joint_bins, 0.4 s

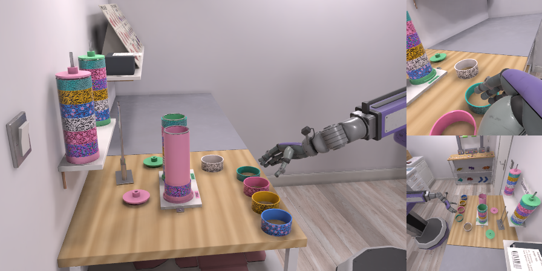R joints -16 78 11 -57 -50 138, 690 60 86, 72 16 -68, 22 -98 0, 93, tips 15 -7 122, 21 101 120, 3 102 123, -13 102 120, -28 100 100. Torso joints 593. Base. Camera 1069 1163 611, -13 -93 -34, -99 14 0

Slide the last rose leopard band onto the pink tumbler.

128 127 145 129 128 126 255 128 128 128 128 128 128 128 128 128 128 128 128 128 128 128 128 128 128 128
